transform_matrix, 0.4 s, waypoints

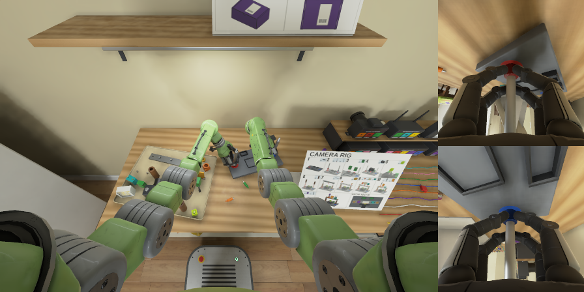R 637 -316 891, 1 -57 -82, 100 3 -1, 6, tips 20 -10 143, 18 12 145, -18 5 139, -18 -5 140. L 564 -87 891, -21 -53 -82, 93 -36 -1, 6, tips 20 9 144, 18 -13 145, -18 -5 140, -18 5 140. Base. Head 0 52. Camera 111 -1 1623, 61 0 -79, 0 -100 0
right matrix: -0.028 1.000 0.011 0.637 0.822 0.029 -0.569 -0.316 -0.569 -0.007 -0.822 0.891; gripper: 0.006; thumb: 0.020 -0.010 0.143; index: 0.018 0.012 0.145; middle: -0.018 0.005 0.139; ring: -0.018 -0.005 0.140
left matrix: 0.291 0.933 -0.212 0.564 0.766 -0.360 -0.532 -0.087 -0.572 -0.008 -0.820 0.891; gripper: 0.006; thumb: 0.020 0.009 0.144; index: 0.018 -0.013 0.145; middle: -0.018 -0.005 0.140; ring: -0.018 0.005 0.140
base: 0.000 0.000 0.000
head: 0.001 0.909

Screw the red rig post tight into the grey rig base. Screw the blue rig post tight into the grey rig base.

right matrix: -0.030 1.000 0.011 0.636 0.819 0.030 -0.573 -0.316 -0.573 -0.008 -0.820 0.891; gripper: 0.037; thumb: 0.019 -0.027 0.147; index: 0.018 0.027 0.147; middle: -0.018 0.030 0.147; ring: -0.018 -0.032 0.147
left matrix: 0.292 0.932 -0.213 0.563 0.762 -0.362 -0.537 -0.086 -0.578 -0.006 -0.816 0.891; gripper: 0.038; thumb: 0.018 0.028 0.147; index: 0.018 -0.026 0.147; middle: -0.018 -0.031 0.147; ring: -0.018 0.032 0.147
